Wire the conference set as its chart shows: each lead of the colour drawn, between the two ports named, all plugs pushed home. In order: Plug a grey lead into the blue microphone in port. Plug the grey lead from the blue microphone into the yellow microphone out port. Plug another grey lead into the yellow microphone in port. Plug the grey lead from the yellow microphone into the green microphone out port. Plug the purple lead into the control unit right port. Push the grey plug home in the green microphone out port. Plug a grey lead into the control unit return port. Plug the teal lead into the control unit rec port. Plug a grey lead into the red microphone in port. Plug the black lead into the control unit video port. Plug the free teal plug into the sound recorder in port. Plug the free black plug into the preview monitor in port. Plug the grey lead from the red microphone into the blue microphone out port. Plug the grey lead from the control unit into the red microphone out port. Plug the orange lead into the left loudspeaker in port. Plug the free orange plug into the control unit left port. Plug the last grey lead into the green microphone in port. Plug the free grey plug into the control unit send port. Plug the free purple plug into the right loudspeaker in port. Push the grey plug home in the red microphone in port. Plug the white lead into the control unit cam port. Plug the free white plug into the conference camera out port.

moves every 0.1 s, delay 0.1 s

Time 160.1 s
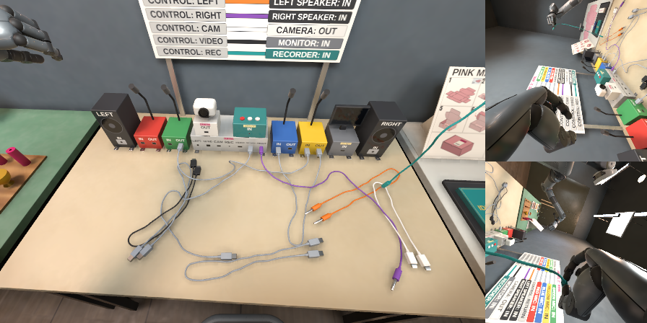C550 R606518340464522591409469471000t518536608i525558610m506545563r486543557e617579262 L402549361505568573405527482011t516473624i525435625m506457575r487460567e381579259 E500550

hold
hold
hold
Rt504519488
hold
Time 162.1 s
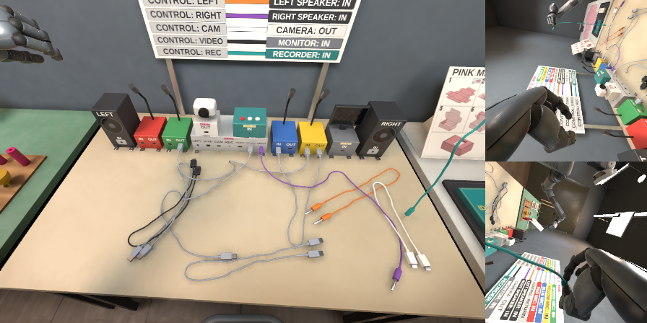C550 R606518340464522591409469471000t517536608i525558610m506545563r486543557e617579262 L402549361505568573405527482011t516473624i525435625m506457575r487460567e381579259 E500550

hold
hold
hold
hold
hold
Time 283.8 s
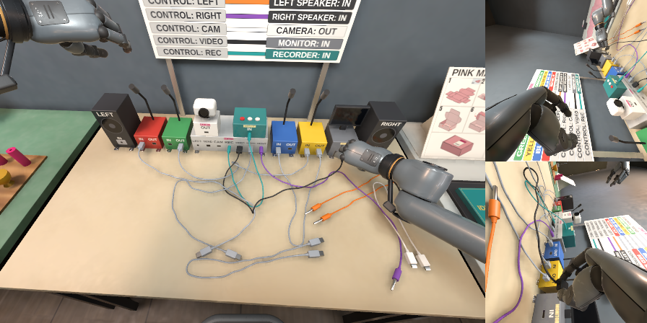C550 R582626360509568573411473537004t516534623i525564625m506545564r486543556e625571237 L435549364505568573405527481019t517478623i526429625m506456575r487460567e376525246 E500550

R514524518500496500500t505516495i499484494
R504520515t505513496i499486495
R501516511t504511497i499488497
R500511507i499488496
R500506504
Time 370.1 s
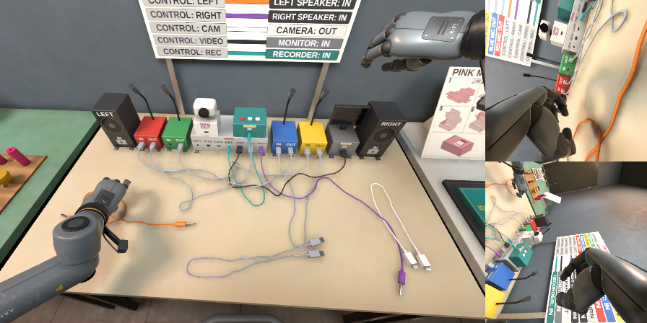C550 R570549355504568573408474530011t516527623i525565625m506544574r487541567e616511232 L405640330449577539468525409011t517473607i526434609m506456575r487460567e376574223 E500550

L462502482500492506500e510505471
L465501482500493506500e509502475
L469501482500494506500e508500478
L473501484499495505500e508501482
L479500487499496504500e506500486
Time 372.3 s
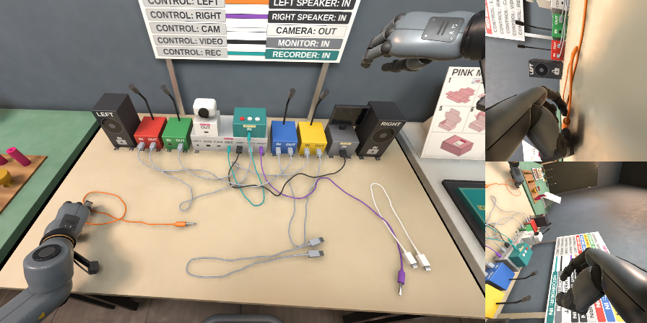C550 R570550355504568573408473530011t516527623i525565625m506544574r487541567e616511232 L379649319433568530479521405011t516472607i526434609m506456575r487460567e385582204 E500550

hold
Li499505500
Lt501498500i499505500
Li500505500
Lt501498500i500505500
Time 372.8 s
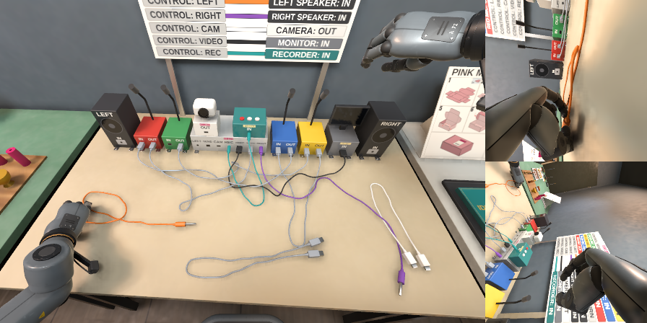C550 R570550355504568573408473530011t516527623i525565625m506544574r487541567e616511232 L379648319433568530479522405004t517468608i525439609m506456575r487460567e385583204 E500550

Lt500497500i499505500
Lt500501499i500501499
Lt501499498i500503498m500500499r500500499
Lt501496498i499505497m500500497r500500497
Lt501495498
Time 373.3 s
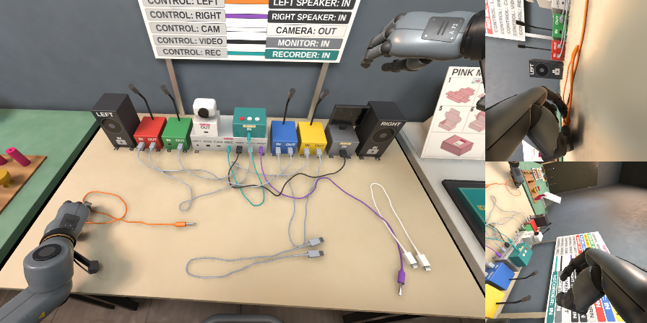C550 R570550355504568573408473530011t516527623i525565625m506544574r487541567e616511232 L379649319433568530479522405003t517467607i525441608m506456574r487460566e385583204 E500550

L500503498m500500497r500500497
L500501498i500505499m500500497r500500497
L499498498t501496499m500500497r500500497
L499495499i500506498m500500497r500500497
L500493500i500505498m500500497r500500497e496493501
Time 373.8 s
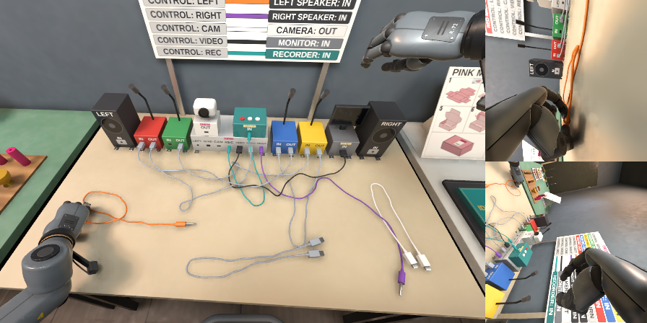C550 R570549355504568573408474530011t516527623i525565625m506544574r487541567e616511232 L379648318433568530479521405001t517467607i525442609m506456569r487460561e385582204 E500550

L500495500t501498499i500503499m500500497
Li500502499m500499498r500499499
Lr500498500
Lm500500501
L500498500i500503498r500500501
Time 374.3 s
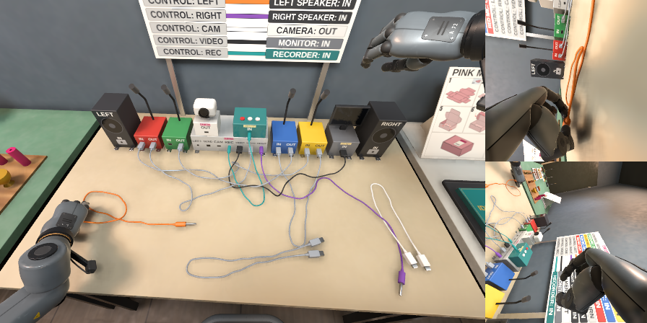C550 R570549355504568573408474530011t516527623i525565625m506544574r487541567e616511232 L379646318433568530479521405002t517467607i525442609m506455566r487458559e384580204 E500550

L500489499500501500500t501494498i500506497
L500478500t501491497i499508496m500500499r500500499
L500467502500503501500m500499498r500499498
L500460506500505501500t501491496i499509495e488468499
L503461518500510500500t502491496m500499498r500499498e485466509
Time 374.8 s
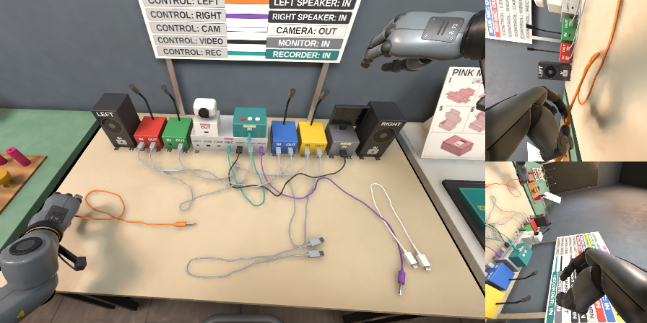C550 R570550355504568573408474530011t516527623i525565625m506544574r487541567e616511232 L379635319434568532475521405001t516466607i525442609m506455565r487458558e382574203 E500550

L505466532500515500500
L505473540500518500500
L505481543500519500500t503490496i499510495
L505484543501519500500t503488495i499512493
L505486541501519500500t504486494i499514492
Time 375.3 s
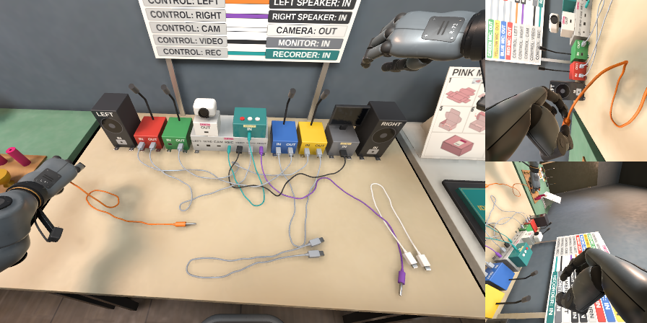C550 R570549355504568573408474530011t516527623i525565625m506544574r487541567e616511232 L382620339446568550449521417001t516466607i525442609m506455564r486457557e375561213 E500550

L505490538500520500500t504484492i499515490
L504494535500519500500t504482491i498517488
L504499531500519500500t505481489i499519486
L505504527500519500500m500500499
L504509523500519500500
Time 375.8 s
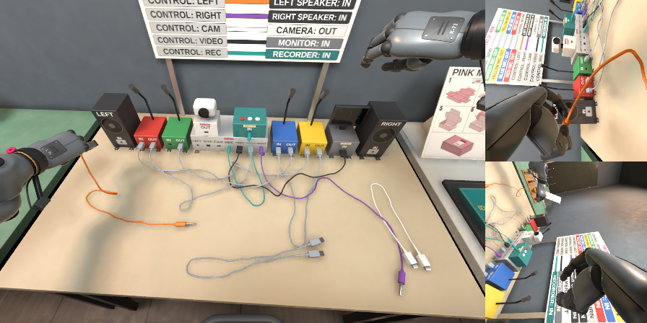C550 R570549355504568573408474530011t516527623i525565625m506544574r487541567e616511232 L385617358467568566422520441000t515465607i525442609m506455564r486457557e373564228 E500550

L504514519500519499500t506481490
L504519515500520499500
L504523511500519500500
L504526510500519501500
L504528512500518500500
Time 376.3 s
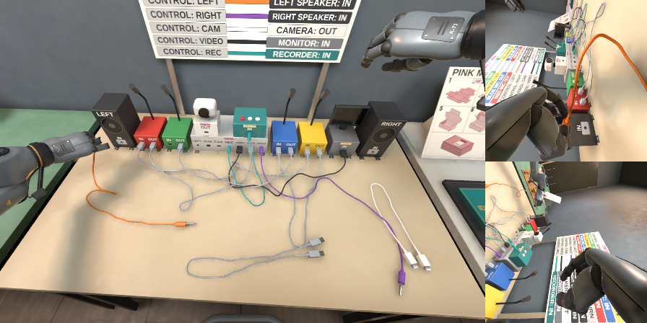C550 R570549355504568573408474530011t516527623i525565625m506544574r487541567e616511232 L388627367494568573406521472000t514465607i525442609m506455563r486457557e376576243 E500550

L504528515500514500500
L504527517499510500500
L503522515
L502515512500501501500
L500509508
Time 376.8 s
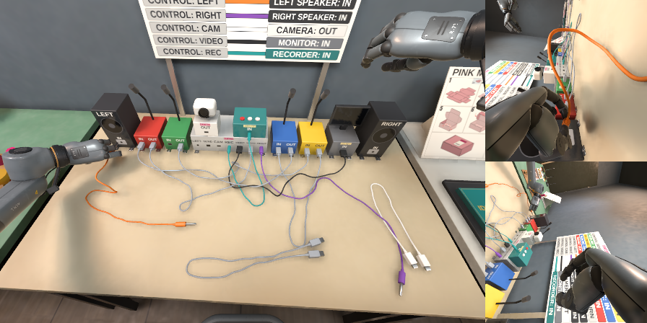C550 R570550355504568573408474530011t516527623i525565625m506544574r487541567e616511231 L390640375509568573403522491000t514465607i525442609m506455563r486457557e385585261 E500550

L500505504t507485493i499516489
L500503502t506490495i499512492m500500499r500499499
Lt505492497i499510494
hold
Lm500500501r500501500
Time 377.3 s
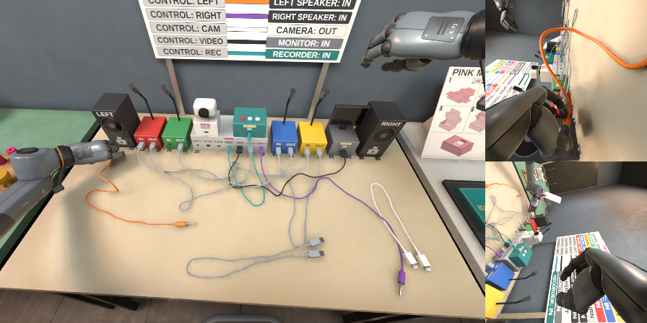C550 R570549355504568573408474530011t516527623i525565625m506544574r487541567e616511232 L390643377508568573403521491001t517466607i525442609m506455562r486456556e388586265 E500550

hold
hold
L500501503499503500500
L500502505498506500500
L501501505498505500500
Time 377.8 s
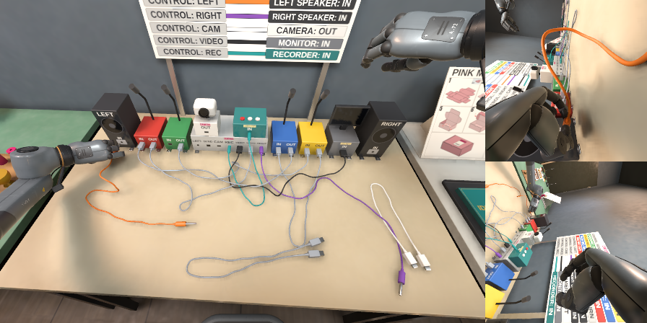C550 R570549355504568573408474530011t516527623i525565625m506544574r487541567e616511232 L390643378510568572402521494001t517466608i525442609m506455563r486457556e388586267 E500550

L501500505
L501499506
L501499507
L500501505
hold
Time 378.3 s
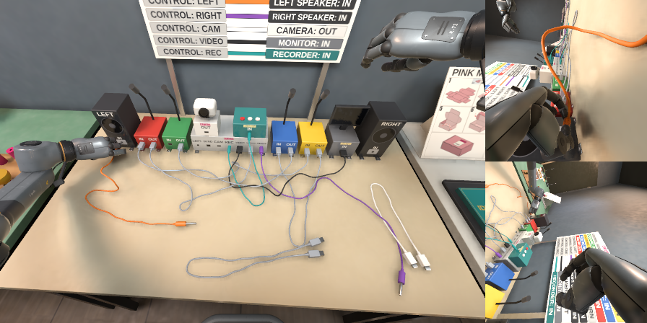C550 R570549355504568573408474530011t516527623i525565625m506544574r487541567e616511232 L391643381512569571402521497001t517466608i525442609m506455563r486457556e392585274 E500550

L500500501
hold
hold
hold
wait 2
Le496494500
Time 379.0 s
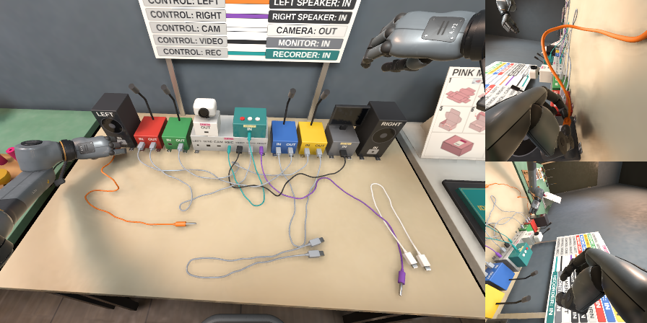C550 R570549355504568573408474530011t516527623i525565625m506544574r487541567e616511232 L391643381512569571402521497001t517466608i525443609m506455563r486457556e393585275 E500550

Le493490499
Le494490500
L500500500e495491501
Le495490501
Le495491502
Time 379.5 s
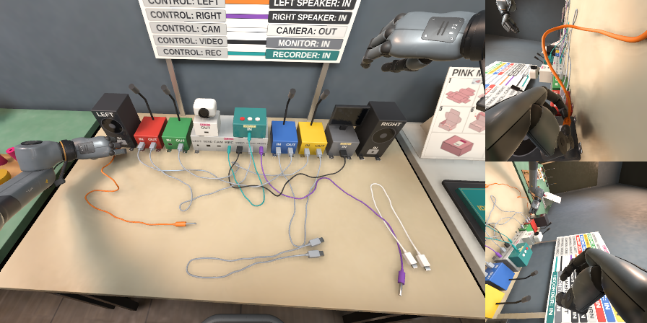C550 R570550355504568573408474530011t516527623i525565625m506544574r487541567e616511232 L391643381512569571402521497001t517466608i525443609m506455563r486457556e391581275 E500550

L500499503501501500500
L500499506502501500500
L500500508502500500500
L500500509502499500500t502489495i499511493
L500501510t502487494i499513492
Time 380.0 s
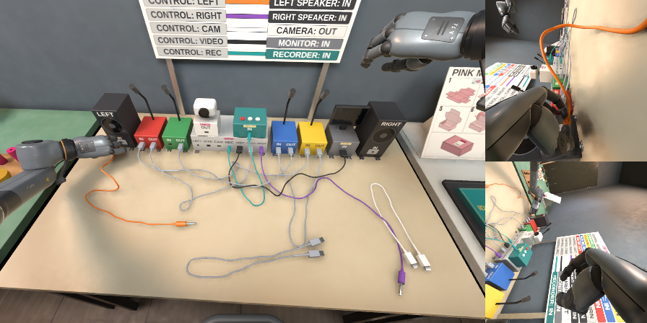C550 R570549355504568573408474530011t516527623i525565625m506544574r487541567e616511232 L390643383513568572402521498002t518466608i525442609m506455563r486457556e392580278 E500550

L500502510502500500500t503485492i499515490
L500502511t503483492i499517489
L501503511t503481491i498519488
L502506511t503481491i498520487e520504517
L501503513501499500500t503481490i499519487e520503517
